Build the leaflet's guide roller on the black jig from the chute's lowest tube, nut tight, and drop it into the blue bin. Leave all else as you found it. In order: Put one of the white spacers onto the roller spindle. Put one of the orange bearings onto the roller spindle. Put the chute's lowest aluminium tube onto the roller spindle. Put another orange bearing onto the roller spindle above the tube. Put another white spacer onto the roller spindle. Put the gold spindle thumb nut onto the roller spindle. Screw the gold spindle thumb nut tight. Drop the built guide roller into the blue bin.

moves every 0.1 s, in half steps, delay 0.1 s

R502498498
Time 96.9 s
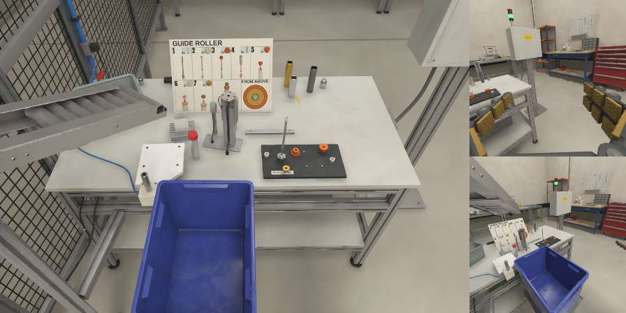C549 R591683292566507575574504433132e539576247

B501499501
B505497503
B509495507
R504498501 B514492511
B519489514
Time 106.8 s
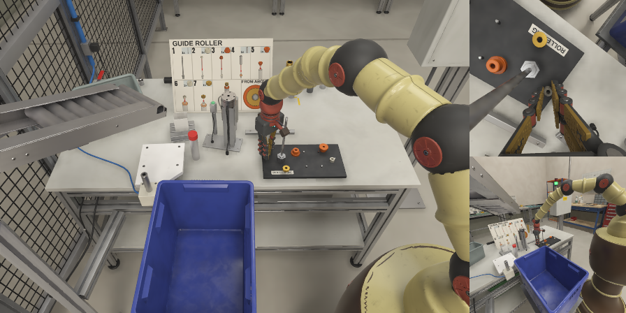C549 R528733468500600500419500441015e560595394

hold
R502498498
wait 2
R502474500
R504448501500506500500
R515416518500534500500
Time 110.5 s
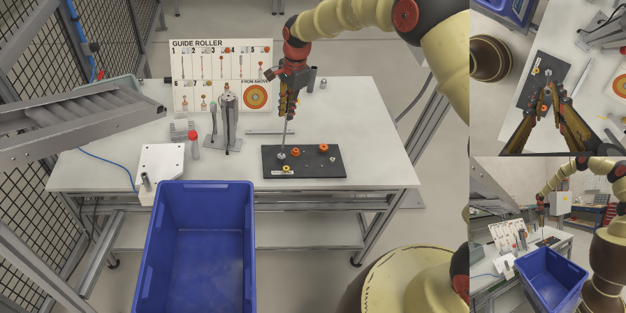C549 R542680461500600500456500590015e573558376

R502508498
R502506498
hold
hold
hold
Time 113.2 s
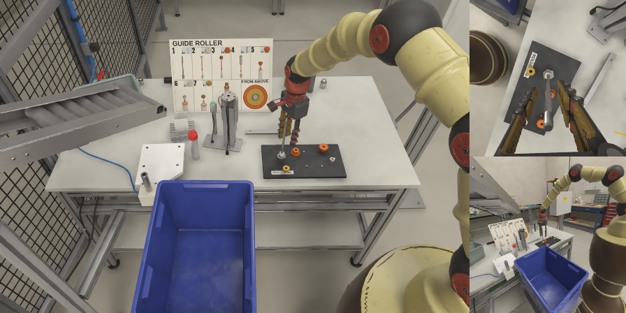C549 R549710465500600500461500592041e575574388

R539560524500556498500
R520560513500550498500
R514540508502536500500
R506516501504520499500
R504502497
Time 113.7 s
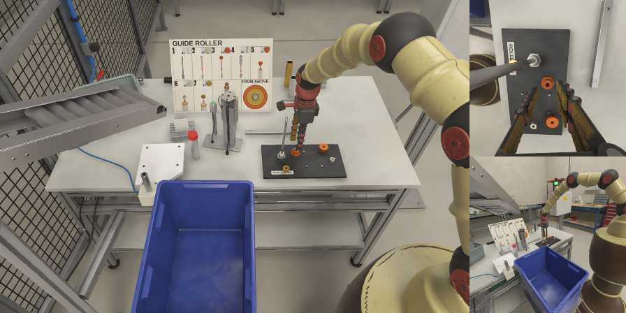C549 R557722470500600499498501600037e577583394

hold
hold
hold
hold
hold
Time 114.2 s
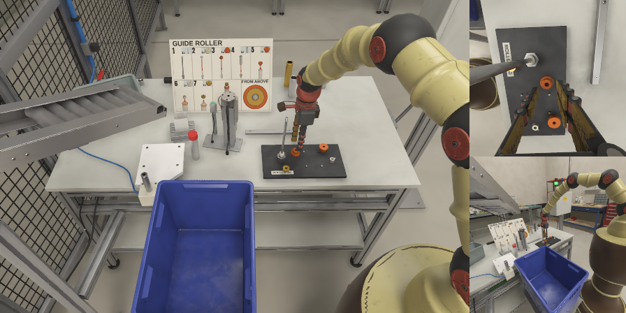C549 R557722470500600500499500600037e577583394

R497496496
hold
hold
R500496498
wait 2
R497508496
R497520494
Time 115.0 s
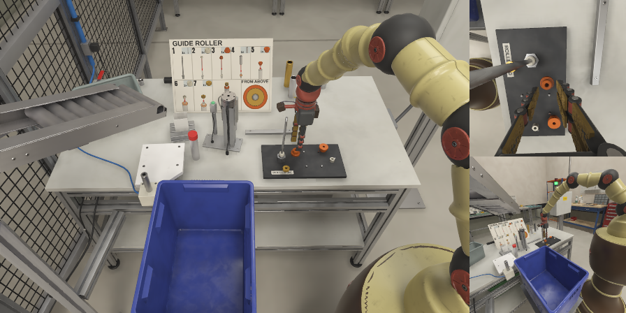C549 R557722470500600500499500600037e576584394

R497528494
R497524496
R499520496
R499516496
R500508498
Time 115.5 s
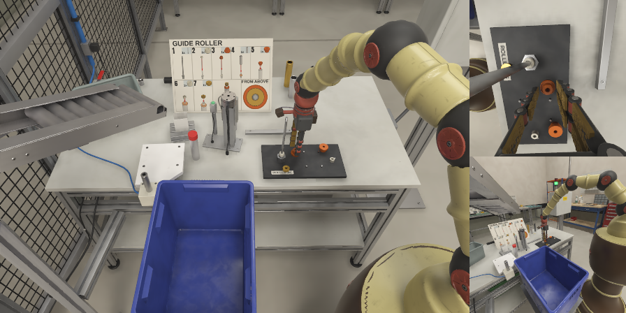C549 R556729469500600500499500600037e575588396

hold
hold
R500496498500500500463
hold
hold
hold
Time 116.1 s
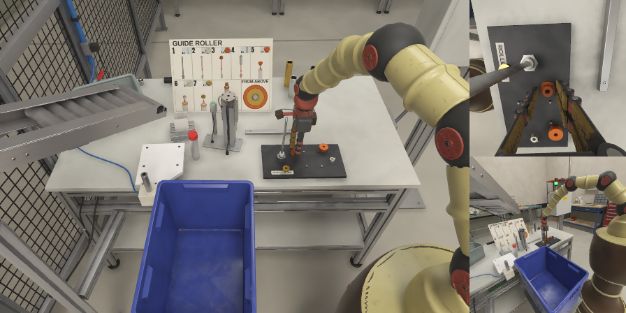C549 R556730470500600500499500600034e575589396

hold
hold
hold
hold
hold
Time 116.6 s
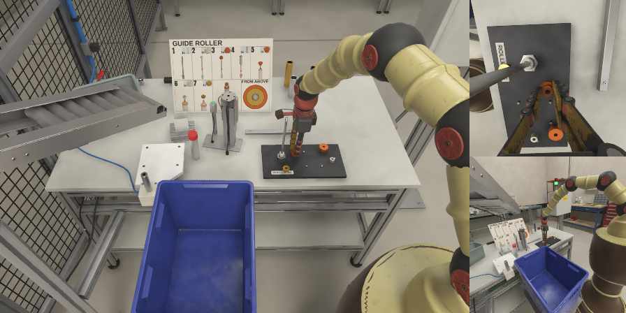C549 R556730470500600500499500600022e575589396

hold
hold
hold
R499478496
R500454498
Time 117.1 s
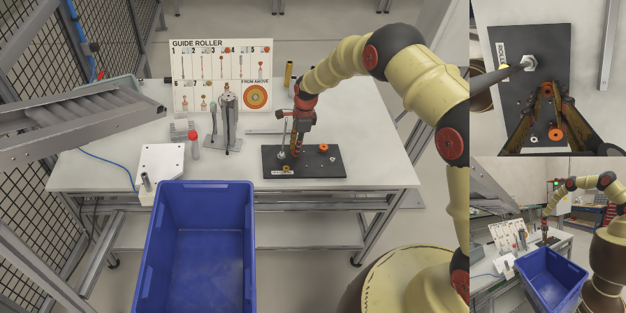C549 R556730469500600500499500600021e575588396

R500424500
R500410498
R500400498
R500400498
R498398498498496500500
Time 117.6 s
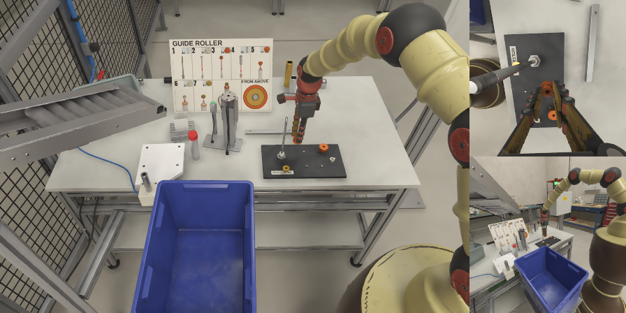C549 R556708469500600501499499600021e577574389

R495398495498492500500
R488398490498484500500
R479400485500474500500
R468404479500460500500
R463410476500450500500
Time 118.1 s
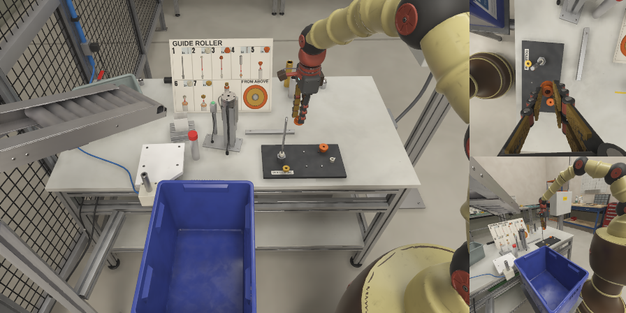C549 R552684467499600501481499598021e578560380

R465430476498452498500
R475452482498464500500
R486476490498480500500
hold
hold
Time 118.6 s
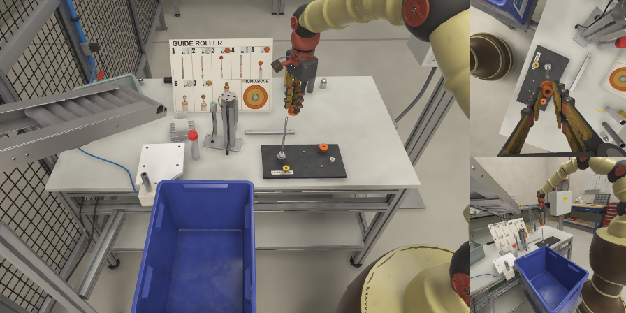C549 R547673464500600500456500590021e576556376

hold
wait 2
R499496496
R497498494
R493500493
R491500493
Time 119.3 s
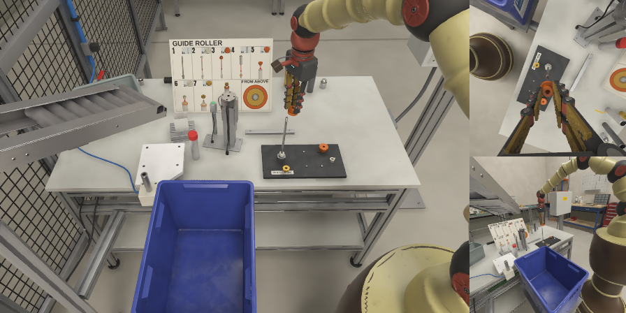C549 R546674463500600500456500590021e576556375

R491500493
R491500493
R490500492
R490500492
R491500493
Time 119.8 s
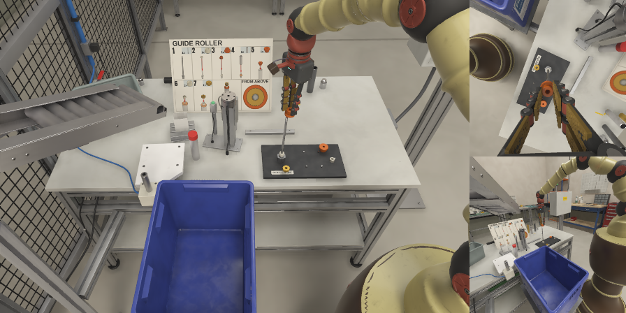C549 R544675462500600500456500590021e575556375

R493502493
R493504495
R497506494
R499508496
R502508498
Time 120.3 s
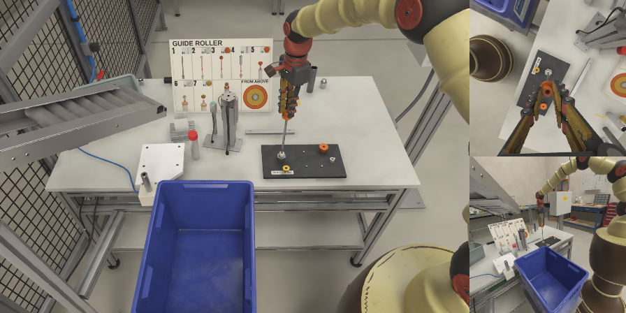C549 R542676461500600500456500590021e574557375

R502508498
R502508498
R502508498
hold
hold
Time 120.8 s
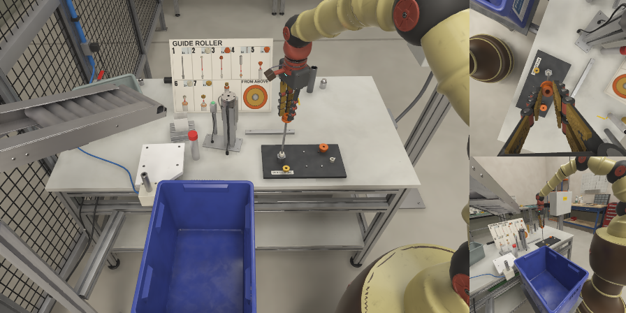C549 R542679461500600500456500590021e573558376

R500496498
hold
hold
R502520498
R502544498
R501574496
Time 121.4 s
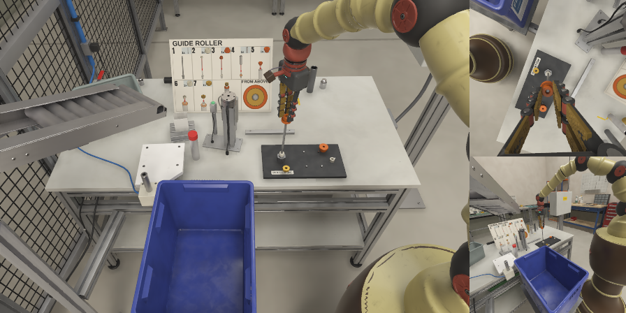C549 R542684461500600499456500590021e573560378

R502586498
R501594496
R502590498
R501574496
R501554496502500500521
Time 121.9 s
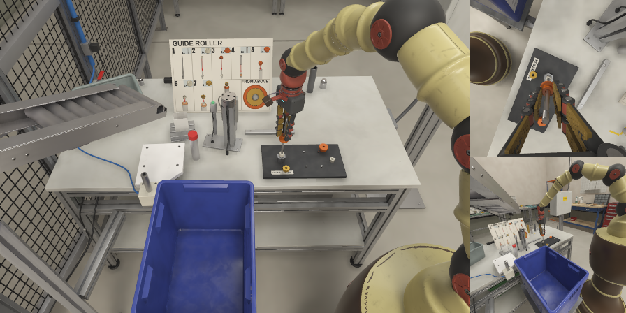C549 R542706461500600499456501590021e570571385

R502526498
hold
R502498498
hold
hold
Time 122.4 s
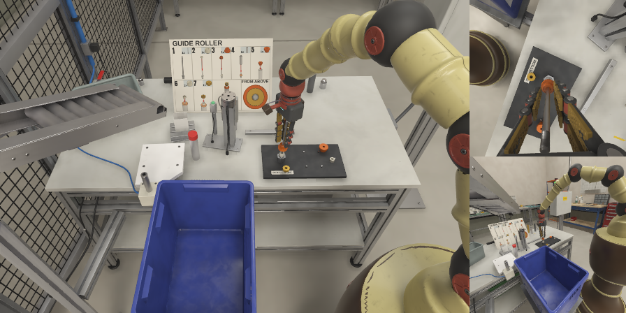C549 R542710461500600500456500590032e569574386

hold
hold
hold
hold
R481490487
R459482477500500502505
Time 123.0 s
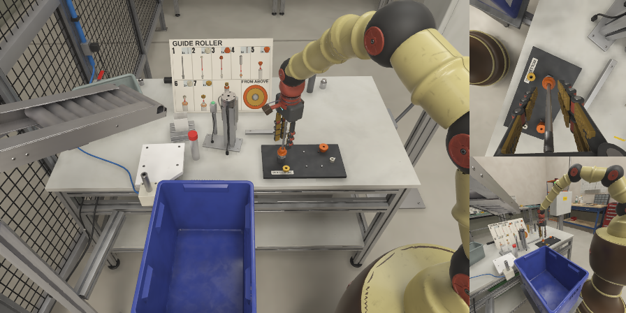C549 R541710461500600500456500590042e569573386

R435464463504496511500
R423446454508492523500
R418424449513486540500
R420412449517482554500
R425406452520482559500
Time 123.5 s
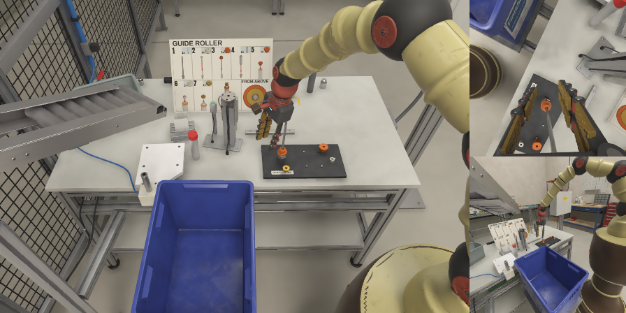C549 R522697450476597507450481585047e570560373

R427406454521480561500
R425406454521480561500
R425406454521480561500
R425402454519480562500
R425402452519478562500
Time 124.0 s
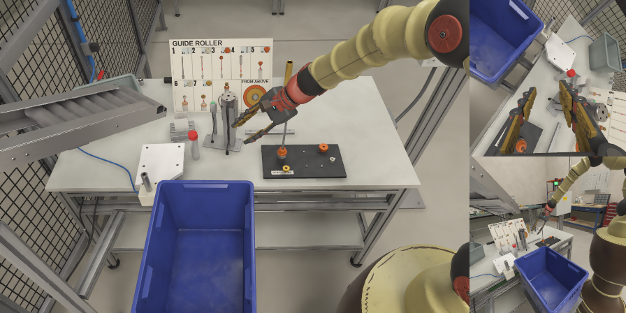C549 R502674437431571515456442569047e579555355

R425402452521478563500
R425404452521480563500
R427402452521480563500
R426402450521480561500
R426402450521480561500
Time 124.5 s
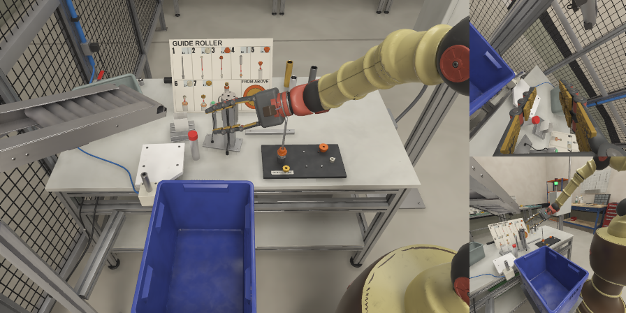C549 R483651425404525508482415550047e580562350

R428402450521478563500
R433406451521480561500
R439414454520482557500
R453430462516486546500
R469448473510488533500
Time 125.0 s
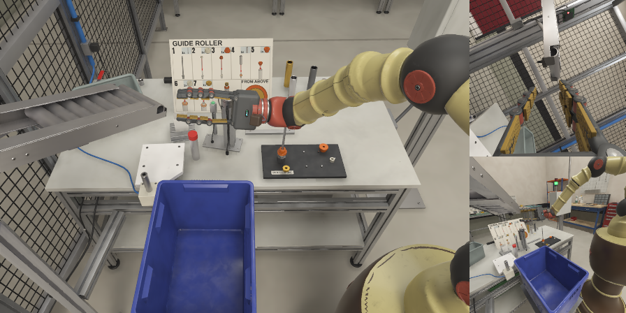C549 R466630413402479492517408534047e571572354

R487470486505494519500
hold
R504496497
hold
hold
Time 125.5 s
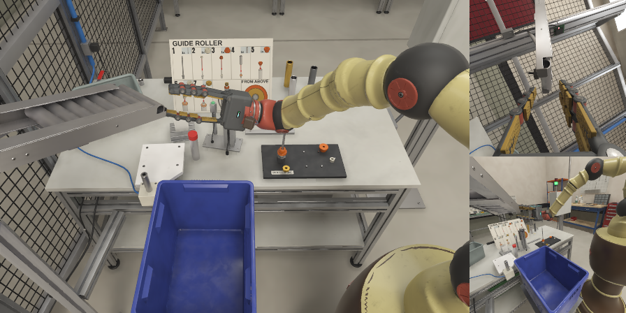C549 R464627412405472489524408533047e569575355

hold
hold
R506494501
Re506522497
R506496501
hold
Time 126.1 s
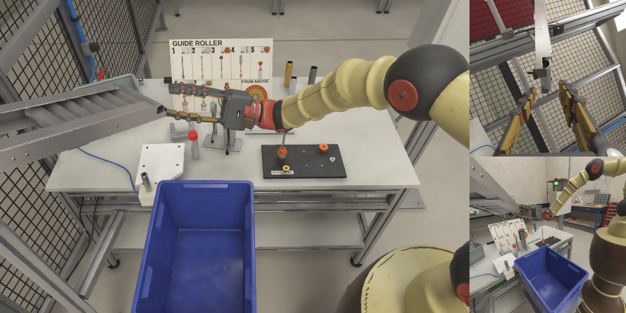C549 R464627412405471489524408533047e570576354

hold
hold
R483494495
R462490490500502500500
R449486489500504500500
R451486488
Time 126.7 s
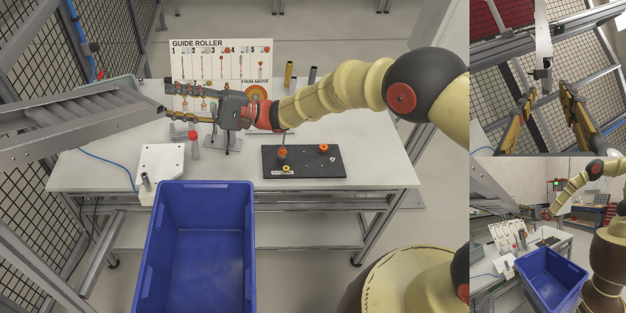C549 R459626411405471489524408532047e567576353

R454482492
R454482494
R459482495
R464486494
R481488495
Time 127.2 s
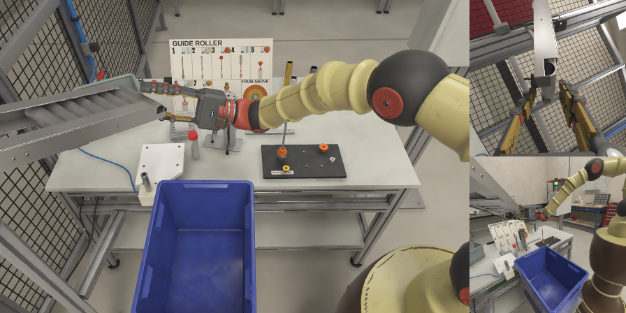C549 R446623409405471490524409532047e562576353

Re499512496
hold
R504494501500500500460
R502494502500500500460
R502496500500500500460
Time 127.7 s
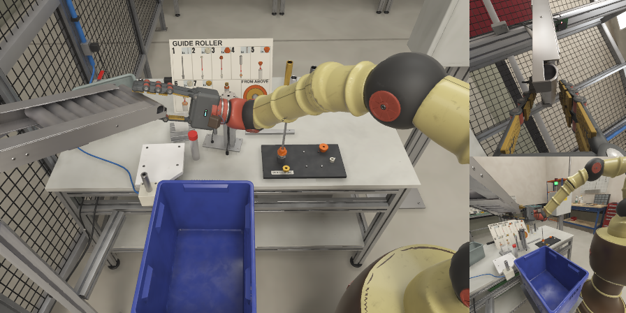C549 R444622409405472490524408532047e561576352

hold
R504496497500500500460
R504496499500500500466
hold
hold
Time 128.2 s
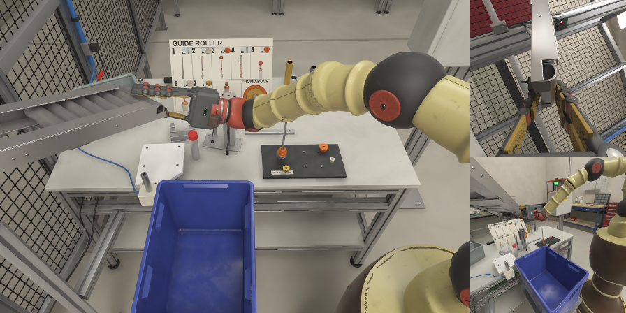C549 R444622409405471491524408532029e561576352

hold
hold
hold
hold
R507486503
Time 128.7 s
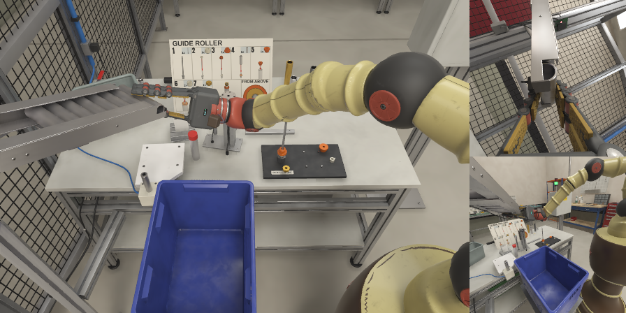C549 R444622409405471491524408532029e561576352

R509476507
R514466512
R520470519
R528486532
R540502544
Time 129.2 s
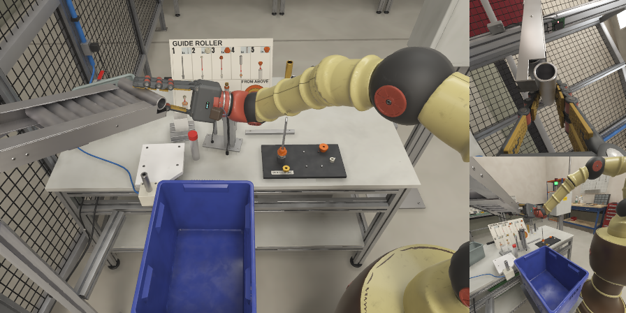C549 R447617412404472490524408532029e564574353

R560514551
R576516550496502501500
R592522549484510493500e540500509
R602530547469516485500e549486488
R608534546456522479500
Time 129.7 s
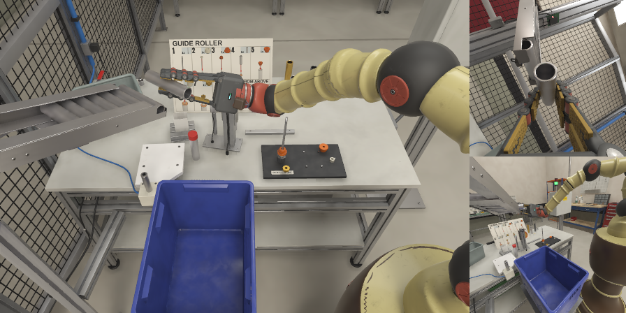C549 R464623425403475496522410538029e573574355

R608538548449526476500
R606544551447528473500
R606546551445528473500
R606544551445528473500
R606544551445528473500
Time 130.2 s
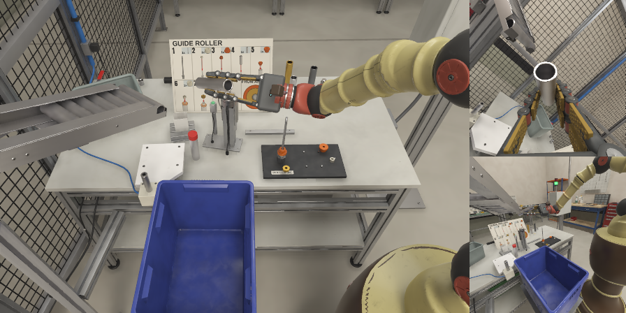C549 R491634437403500524518431570029e585562348

R606542549444528471500
R608544548444530471500
R608544548444530471500
R608544548444528471500
R608544548446528471500
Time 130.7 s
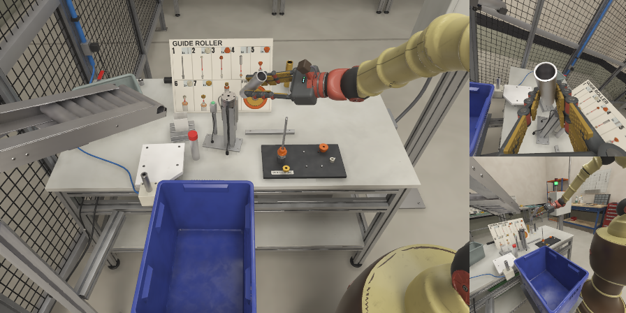C549 R517646449415537538526466590029e592550347

R608544546447528473500
R599548544449526474500
R588550538455524477500
R557550525471516483500
R528542509486508490500
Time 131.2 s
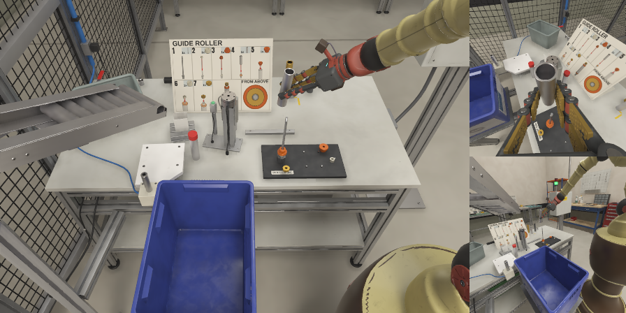C549 R542658460434568532542498591029e596546358

R508526499
hold
R499496496
hold
hold
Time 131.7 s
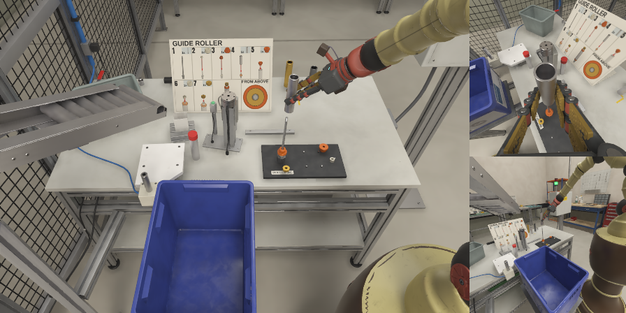C549 R544663461436571531544500590029e595548360

hold
hold
R497496496
R497496494
hold
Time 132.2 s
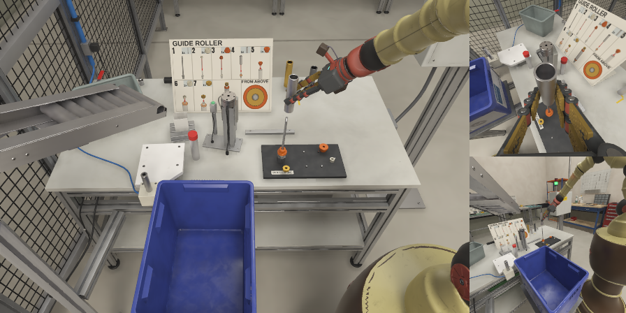C549 R543663461436571531543500590029e595548360

hold
hold
R500512498
R498530498498500498500
R497544496
R500546498
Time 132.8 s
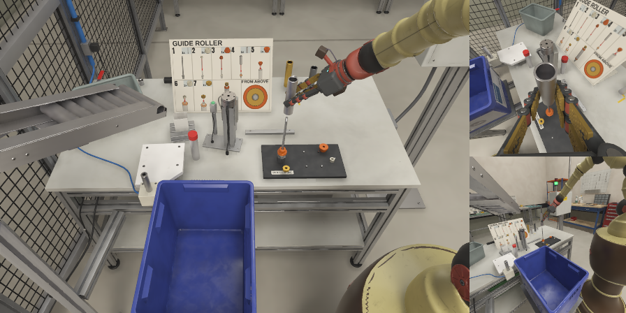C549 R543668461437572530543501590029e595550363

R501556496
R501566496
R501584496
R499596496
R501602496
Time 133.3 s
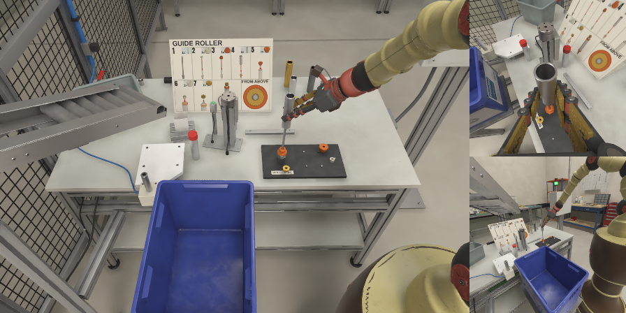C549 R543685461437572529543501590029e594561371

R501596496502502500500
R501578496
R501554494
R501526496
hold
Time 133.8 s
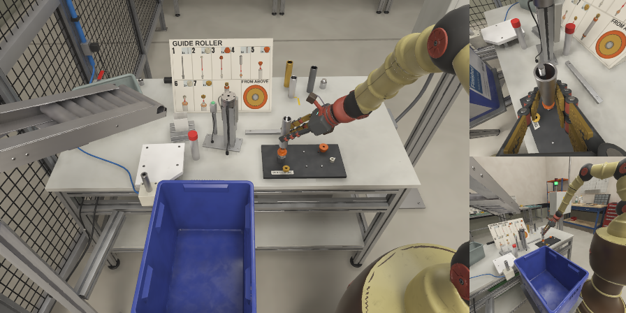C549 R543706461437571530544501590029e593573378

R500496498
hold
hold
R498498498
R495502497
R495506497
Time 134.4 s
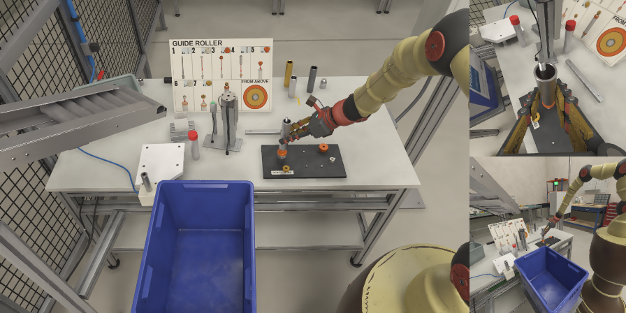C549 R543707461437571530544501590029e593574378

R497508496
R500508498
R501508496
R501508496
R500506498500500498500
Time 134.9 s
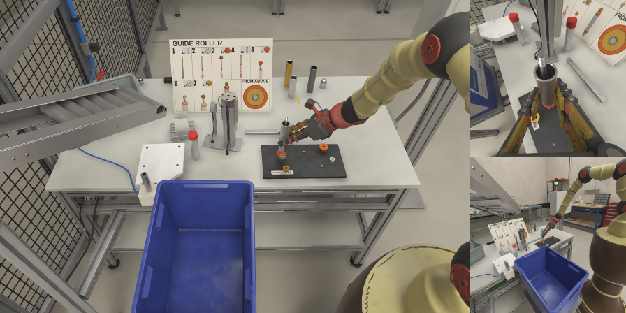C549 R543710461437571530544501590029e592576379

R500504498500500498519
R500502498
R499500496
hold
hold
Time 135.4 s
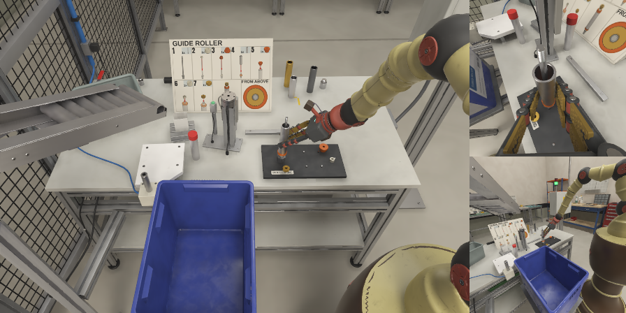C549 R542711461437572530544501590038e592577380

hold
hold
hold
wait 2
R514490489
R534484484
